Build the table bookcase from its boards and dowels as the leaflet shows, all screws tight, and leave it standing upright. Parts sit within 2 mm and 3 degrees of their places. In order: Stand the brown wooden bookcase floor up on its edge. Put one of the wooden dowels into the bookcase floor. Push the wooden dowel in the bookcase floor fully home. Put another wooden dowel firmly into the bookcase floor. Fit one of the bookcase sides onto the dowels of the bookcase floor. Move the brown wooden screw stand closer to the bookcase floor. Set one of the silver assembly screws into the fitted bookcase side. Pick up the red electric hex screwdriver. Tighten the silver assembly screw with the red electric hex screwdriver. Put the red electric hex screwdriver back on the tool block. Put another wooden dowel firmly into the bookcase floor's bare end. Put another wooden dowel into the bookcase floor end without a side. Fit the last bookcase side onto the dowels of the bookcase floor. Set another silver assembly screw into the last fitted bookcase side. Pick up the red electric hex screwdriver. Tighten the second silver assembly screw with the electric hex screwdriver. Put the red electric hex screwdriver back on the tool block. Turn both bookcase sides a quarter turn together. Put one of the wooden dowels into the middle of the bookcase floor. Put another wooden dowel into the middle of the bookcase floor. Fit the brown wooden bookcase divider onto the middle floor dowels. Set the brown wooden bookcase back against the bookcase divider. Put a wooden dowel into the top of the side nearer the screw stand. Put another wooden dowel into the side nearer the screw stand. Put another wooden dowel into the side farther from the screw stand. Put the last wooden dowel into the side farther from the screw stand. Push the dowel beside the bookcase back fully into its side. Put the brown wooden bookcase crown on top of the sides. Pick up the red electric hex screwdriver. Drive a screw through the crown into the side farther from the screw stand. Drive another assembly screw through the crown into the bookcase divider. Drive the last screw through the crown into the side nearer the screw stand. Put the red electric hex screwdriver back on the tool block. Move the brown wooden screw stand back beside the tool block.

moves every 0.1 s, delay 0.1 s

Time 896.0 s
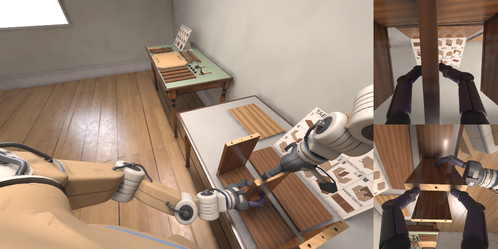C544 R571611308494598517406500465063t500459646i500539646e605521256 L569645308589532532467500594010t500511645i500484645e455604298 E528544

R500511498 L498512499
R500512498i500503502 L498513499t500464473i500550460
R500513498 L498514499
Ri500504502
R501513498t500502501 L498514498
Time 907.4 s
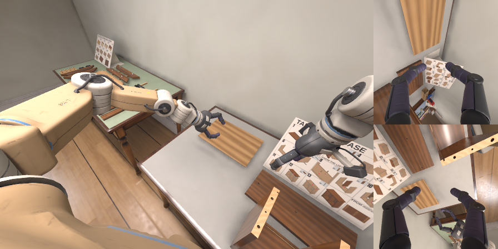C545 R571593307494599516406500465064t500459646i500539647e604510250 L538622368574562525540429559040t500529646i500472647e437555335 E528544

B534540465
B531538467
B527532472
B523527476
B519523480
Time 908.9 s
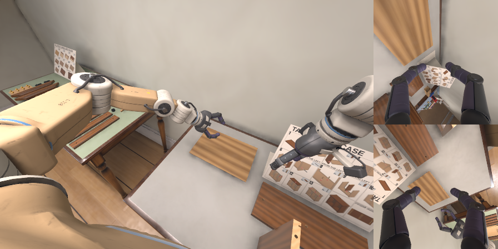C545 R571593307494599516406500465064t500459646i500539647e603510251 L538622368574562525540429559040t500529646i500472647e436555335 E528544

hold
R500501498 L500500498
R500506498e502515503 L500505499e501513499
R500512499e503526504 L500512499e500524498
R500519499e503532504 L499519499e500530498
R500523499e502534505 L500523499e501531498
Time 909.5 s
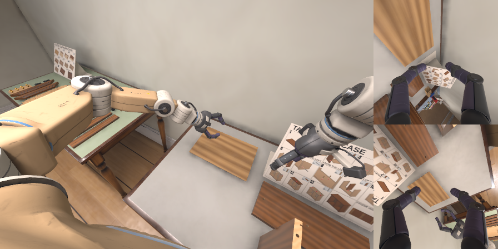C545 R571593307494599516406500465064t500459646i500539647e605515252 L538622368574562525540429559040t500529646i500472647e436559334 E528544

R500525498e502534505 L500525498e502532498
R500522498e501530504 L500521498e502528498
R500519498e501527503 L500519498e502525499
R500519498e500526503 L500519498e502524499
R500518498e500525503 L500518498e502524499
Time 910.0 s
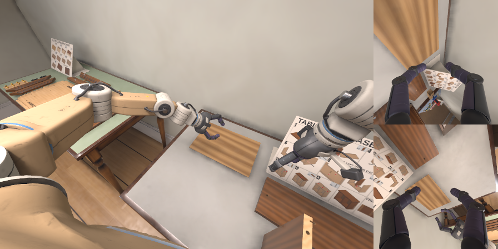C545 R571595306494599516406500465064t500459646i500539647e606520253 L538624367574562525540429559040t500529646i500472647e435563333 E528544

R500516498e500523502 L500515499e501522500
R500519498e500525503 L500518499e501524500
R500521498e500528503 L500520498e502527499
R500520499e500527503 L500520498e502526499
R500518499e500526503 L500518499e502524499
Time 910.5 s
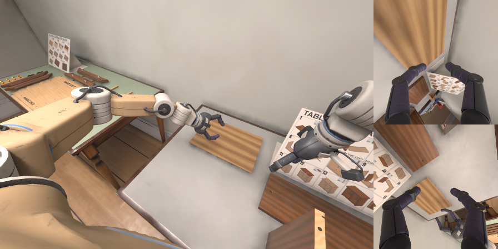C545 R571595306494599516406500465064t500459646i500539647e607522253 L538623367574562525540429559040t500529646i500472647e434565332 E528544

R500517498e499524503 L500516499e502523500
R500516498e499521502 L500515499e501524500
R500511499e498516501 L500511499e501521500
Le501513499
R500500498
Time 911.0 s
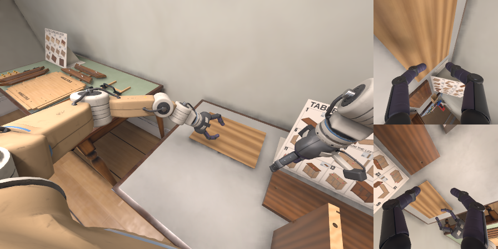C545 R570593306494599516406500465064t500459646i500539647e606521253 L537621367574562525540429559040t500529646i500472647e433565332 E528544

hold
hold
hold
R501504504502497499500t500504500i500496500e498499501 L498499496t500497500i500503500
R503510511505494497500t500512500i500488500e497500502 L497498494t500492498i500511497
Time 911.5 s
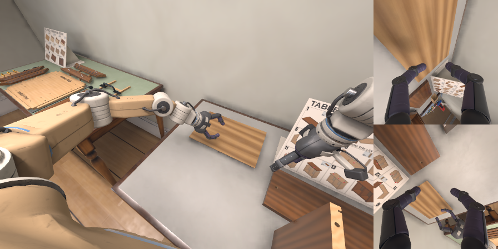C545 R571594306494598516407500464063t500460646i500539647e606521253 L537621366574562525540429559039t500528646i500473647e433565331 E528544

R505515519508490496500t500512500i500488500e498508504 L496498491500499500500t500497500i500502500
R506519524509487495500t500512500i500488500 L494498490t500490497i500515495
R507522527511486494500t500512500i500488500 L494497489500499500500t500502501i500497501
R507522527511486494500 L495497488500499500500i500496501
R507521527511487494500t500511497i500483495 L494497488500499500500
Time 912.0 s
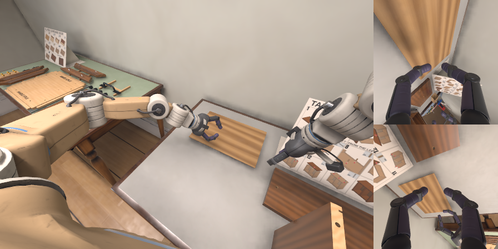C545 R574604320498595531418516445026t500479646i500522647e605527255 L534621361573562527538429559027t500523645i500479645e429566331 E528544

R508522527511486494500t500504500i500495500 L494498489500499500500
R508522528512486495500t500511496i500483494 L495500490500499500500
R508522528512486495500t500522489i500470483 L497503492
R508522527512486494500t500498502i500504502 L499506495
R507522527512486494500t500491504 L499509497
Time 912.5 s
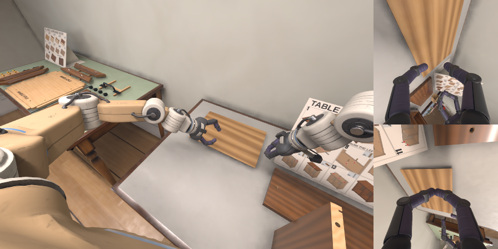C545 R578616336497588548437535431000t500491642i500504641e605537257 L532622358573562528538429560033t500525646i500476646e426567330 E528544

R507521526511486494500 L500510498
R506520523510488495500 L500509499
R505523516508491497500 L500507499
R503524508505495498500i500501500 L500506499
R501521502 L500504499
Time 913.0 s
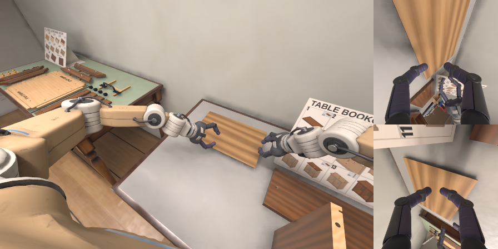C545 R581628347493581558454549426017t500483646i500516647e603547258 L532627357573562528538429560033t500525646i500476646e426570329 E528544

R499516500 L500502499
R500508499
R500502498 L500500498
hold
hold
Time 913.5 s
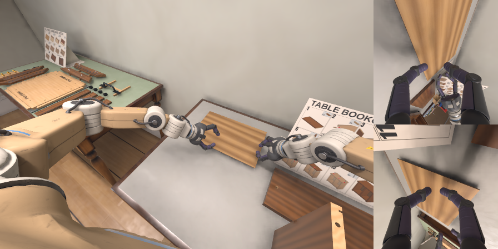C545 R581633348493580559454550427017t500483646i500516647e602551259 L532628357573562528538429560033t500525646i500476646e427570329 E528544

L500498499
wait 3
R500502499 L500503499
R500505499 L500507499
R500507499 L500510499
R501508499 L500510499
R501508499501499500500 L501511499
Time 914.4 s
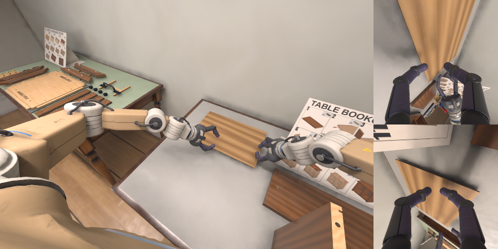C545 R581636348493580559454550427017t500483646i500516647e600553259 L532632358573562528538429560033t500525646i500476646e427572328 E528544

R500507499 L501510499
R500506498 L500508499
R500504498 L500506499
R501504498 L500504499
R501504499i500503501 L500502499
